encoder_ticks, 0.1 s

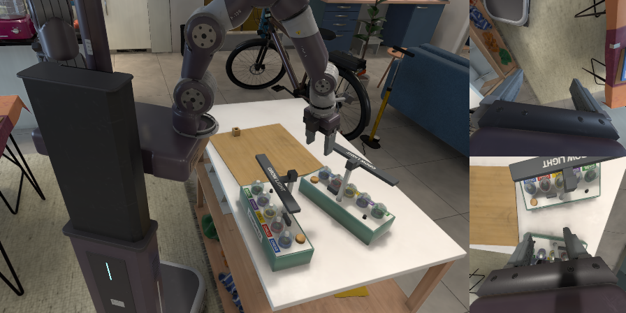R joints 80 10 26 110 19 25 125, 153 -545 287, 16 -15 -98, -66 -75 1, 60. L joints 45 15 30 92 0 44 -45, 336 463 295, 0 0 -100, 0 100 0, 94. Torso joints 837. Base. Camera -691 -436 803, 80 14 -58, 21 -97 6
2959,2158,2349,3298,2259,2332,3475,60,2557,2214,2384,3090,2047,2552,1540,94,837,0,0,2048

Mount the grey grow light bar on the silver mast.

2959,2158,2353,3301,2261,2328,3472,60,2557,2215,2384,3090,2048,2552,1539,94,837,0,0,2048
